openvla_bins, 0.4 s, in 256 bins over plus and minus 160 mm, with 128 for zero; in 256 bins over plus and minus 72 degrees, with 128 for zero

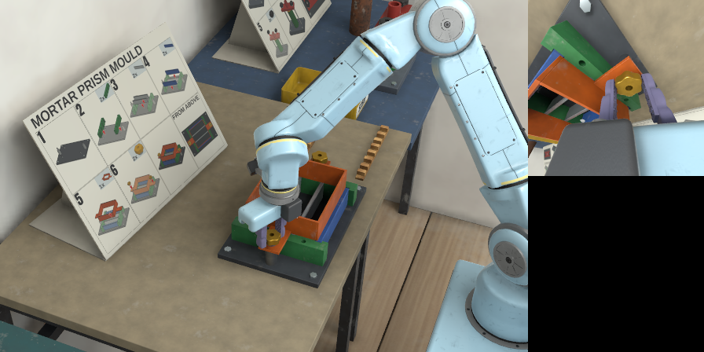R 25 101 1499, -2 78 63, -76 40 -52, 33. Camera 1893, 2 -78 -63

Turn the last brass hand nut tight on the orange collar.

132 131 125 127 159 153 75
